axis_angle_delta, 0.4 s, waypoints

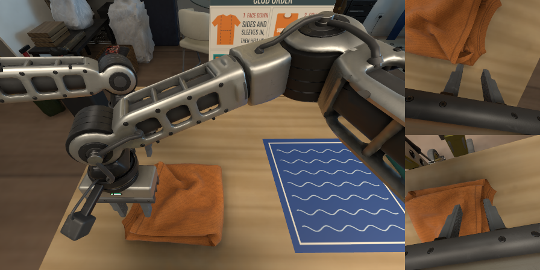R 235 139 912, -14 3 -99, 0 100 3, 40. L 387 164 906, -14 3 -99, 0 100 3, 34. Base. Head 0 50. Camera 117 0 1295, 64 0 -77, 0 -100 0

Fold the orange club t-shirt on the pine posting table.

right position: -0.3 -7.9 0.0; rotation: -0.43 -0.90 0.00 3.3; gripper: 5.0
left position: 0.2 -3.3 -1.8; rotation: -0.52 -0.85 -0.01 3.1
base: 0.0 0.0 0.0
head: 0.0 0.1
